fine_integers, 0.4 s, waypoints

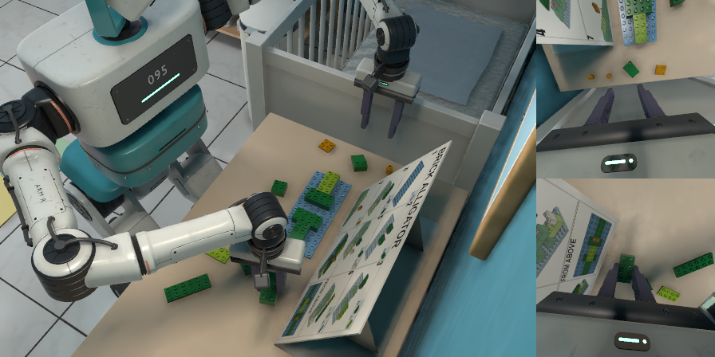R 493 -98 43, 0 0 -100, -90 -44 0, 30. L 461 340 117, 0 0 -100, -98 -18 0, 54. Base. Camera 799 -419 977, -41 45 -79, 77 64 -4
49340,-9807,4253,-26653,16593,-3,3045,46074,33980,11693,24129,-20116,17,5446,0,0,0

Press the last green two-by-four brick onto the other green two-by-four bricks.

46110,3633,7181,-25282,18583,-27,0,46074,34015,11670,24128,-20114,29,5446,3,5,2
